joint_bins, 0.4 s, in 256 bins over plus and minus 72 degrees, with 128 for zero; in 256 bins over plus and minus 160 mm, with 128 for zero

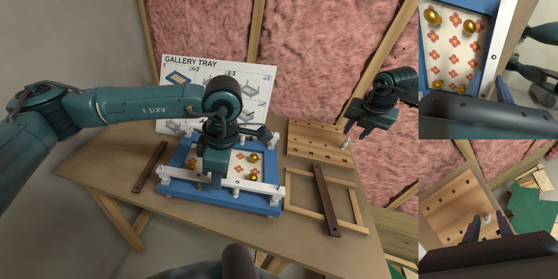R joints 95 41 -108 54 -90 68 -134, 646 -408 94, 26 -15 -95, -51 -86 0, 35. L joints 86 21 -84 108 -92 96 -8, 382 24 125, 0 0 -100, -100 8 0, 33. Torso joints 386. Base. Head 7 41. Camera 113 11 482, 75 10 -66, 13 -99 0

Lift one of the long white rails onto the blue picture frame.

128 128 128 128 128 128 128 81 128 128 128 128 128 128 128 28 128 128 128 128 128 128
